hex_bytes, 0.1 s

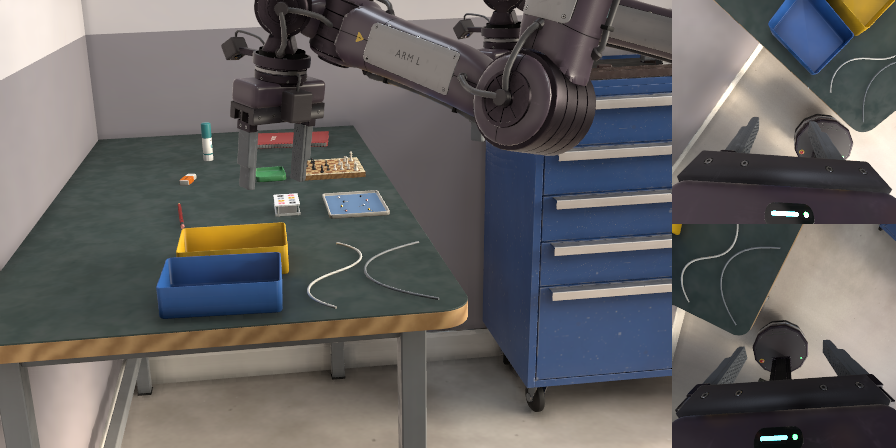R 248 269 1309, 0 100 0, 75 0 66, 110. L -88 267 1049, -13 99 3, 74 7 67, 70. Camera 505, -1 30 95, 100 4 0

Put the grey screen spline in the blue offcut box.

7F78047FD8008008000007498E07E188E8A37D2B93
